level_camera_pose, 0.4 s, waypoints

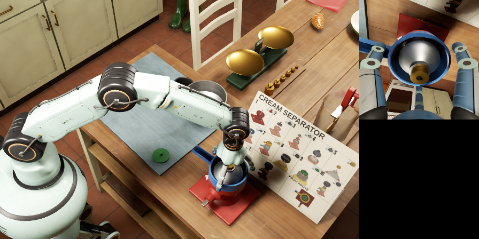R 161 1128 678, 0 100 1, 54 0 -84, 142, tips 0 -82 147, 70 40 147, -71 41 147. Base. Camera 1303, 0 78 62, 100 0 0
R540782420500600501554500416142t500500500i500500500m500500500 B500500500

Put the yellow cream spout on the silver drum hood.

R540773420
